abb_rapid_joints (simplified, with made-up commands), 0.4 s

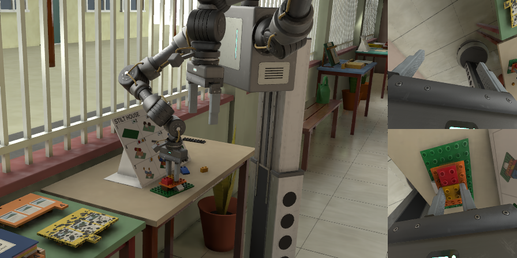R joints 53 22 -116 113 -64 -47 -30, 253 -165 53, 0 0 -100, 46 -89 0, 30. L joints -29 128 20 115 -63 24 138, 427 469 466, 0 0 -100, 0 -100 0, 110. Torso joints 927. Base. Camera 893 1481 725, -39 -88 -26, -92 39 4
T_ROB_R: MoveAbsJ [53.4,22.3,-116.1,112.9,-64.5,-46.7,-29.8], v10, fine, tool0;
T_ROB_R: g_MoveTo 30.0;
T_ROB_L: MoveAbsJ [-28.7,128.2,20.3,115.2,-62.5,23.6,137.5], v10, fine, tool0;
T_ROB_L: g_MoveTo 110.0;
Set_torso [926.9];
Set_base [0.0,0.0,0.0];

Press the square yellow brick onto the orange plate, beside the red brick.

T_ROB_R: MoveAbsJ [52.2,22.7,-116.1,110.4,-61.5,-46.6,-33.8], v30, fine, tool0;
T_ROB_R: g_MoveTo 0.0;
T_ROB_L: MoveAbsJ [-29.2,128.6,20.5,114.8,-62.4,23.8,137.5], v10, fine, tool0;
